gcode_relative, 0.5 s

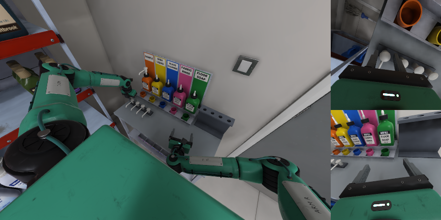R 463 145 108, 92 25 -29, 26 -96 0, 100. L 551 657 43, 15 3 -99, 21 -98 0, 44. Base. Camera 120 46 732, 54 35 -76, 55 -84 0

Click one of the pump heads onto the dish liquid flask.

T2 G91 G1 X-0.6 Y0.3 Z-3.9 A0.0 B0.0 C0.0 S21.3
